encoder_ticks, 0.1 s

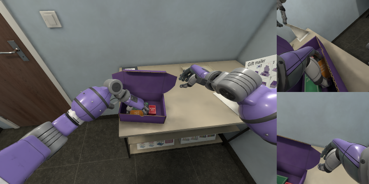R joints 55 52 -35 122 31 -61 62, 545 -161 1034, 33 35 -88, 94 -8 32, 22, tips 15 29 124, 21 65 125, 4 65 126, -13 66 121. L joints 58 25 -44 85 71 -75 -54, 478 45 838, 1 0 -100, -3 100 0, 71, tips 16 -4 124, 22 -90 125, 4 -90 124, -12 -90 121. Torso joints 468. Base. Camera 148 7 1358, 70 6 -72, 9 -100 0
2677,2636,1653,3438,2406,1358,2751,22,15,29,124,21,65,125,4,65,126,-13,66,121,2712,2328,1552,3011,2851,1198,1432,71,16,-4,124,22,-90,125,4,-90,124,-12,-90,121,468,0,0,2048

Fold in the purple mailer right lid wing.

2698,2653,1658,3348,2561,1401,2688,22,15,29,124,21,65,125,4,66,125,-13,67,121,2711,2327,1551,3006,2850,1199,1431,56,16,-26,123,21,-79,125,4,-83,124,-13,-87,122,468,0,0,2048
